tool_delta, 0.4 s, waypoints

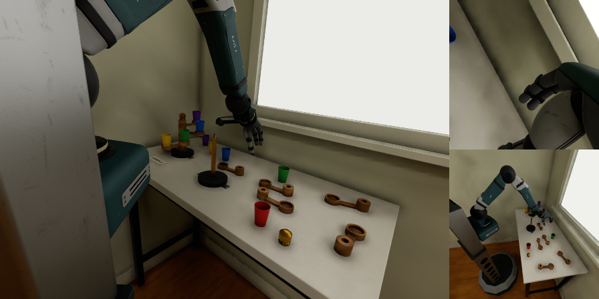R 134 252 783, 28 96 7, 39 -18 90, 62, tips 15 8 125, 21 85 126, 4 85 125. Base. Camera 367, 2 33 94, 100 -6 0

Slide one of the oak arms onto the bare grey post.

R382423514506467486500t500500500i500500500m500500500 B500500500
